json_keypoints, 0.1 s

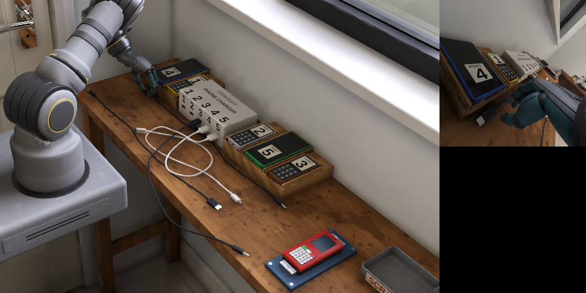R 430 258 834, 16 -2 -99, 30 -95 6, 21, tips 13 23 104, 18 56 105, 3 57 105. Base. Camera -267 -941 1689, 50 63 -60, 81 -59 5
{"arm": {"points": [410.7, 259.8, 952.0, 423.8, 277.5, 832.3, 436.1, 238.4, 834.9], "thumb": [12.6, 22.6, 104.1], "index": [17.6, 56.1, 104.9], "middle": [3.2, 56.5, 105.3]}, "base": [0.0, 0.0, 0.000]}

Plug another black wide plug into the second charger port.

{"arm": {"points": [413.3, 256.5, 955.0, 419.0, 276.5, 835.1, 439.4, 240.6, 837.2], "thumb": [12.6, 22.4, 104.1], "index": [17.7, 56.3, 105.0], "middle": [3.3, 56.2, 104.8]}, "base": [0.1, 0.0, 0.000]}
